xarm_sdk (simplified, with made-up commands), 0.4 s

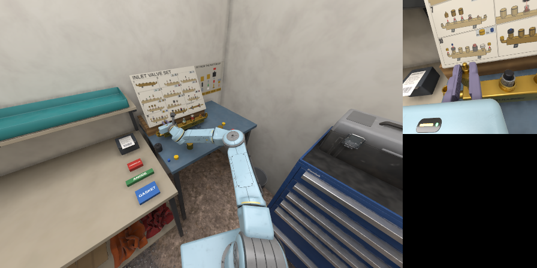R 831 226 953, 92 40 0, 40 -92 0, 15. Head -13 38. Camera 24 165 1459, 76 -18 -62, -23 -97 0
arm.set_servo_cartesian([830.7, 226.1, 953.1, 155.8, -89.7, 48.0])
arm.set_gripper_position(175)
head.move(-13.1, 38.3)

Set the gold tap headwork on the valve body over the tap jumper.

arm.set_servo_cartesian([830.0, 223.8, 942.4, 158.6, -89.8, 45.1])
arm.set_gripper_position(0)
head.move(-13.1, 38.2)
